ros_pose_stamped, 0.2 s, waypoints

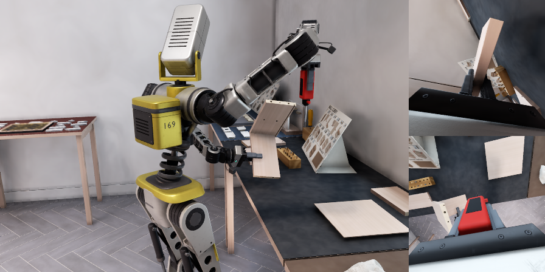R 446 -247 1255, 0 1 -100, -49 -87 -1, 42. L 426 -18 923, 87 -48 -13, 25 65 -72, 16. Base. Camera -685 -1105 1432, 58 77 -25, 80 -61 -3
right_pose: {position: {x: 0.4464, y: -0.2468, z: 1.2553}, orientation: {x: -0.967, y: 0.253, z: -0.001, w: 0.006}}
right_gripper: {position: 0.0418}
left_pose: {position: {x: 0.4256, y: -0.0185, z: 0.9233}, orientation: {x: -0.116, y: 0.744, z: -0.404, w: 0.519}}
left_gripper: {position: 0.0157}
base: {forward: 0.0000, left: 0.0000, turn_left: 0.000}

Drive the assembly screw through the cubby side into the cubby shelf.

right_pose: {position: {x: 0.4456, y: -0.2466, z: 1.2565}, orientation: {x: -0.967, y: 0.253, z: -0.001, w: 0.006}}
right_gripper: {position: 0.0320}
left_pose: {position: {x: 0.4276, y: -0.0194, z: 0.9273}, orientation: {x: -0.170, y: 0.735, z: -0.441, w: 0.487}}
left_gripper: {position: 0.0000}
base: {forward: -0.0001, left: 0.0000, turn_left: 0.000}
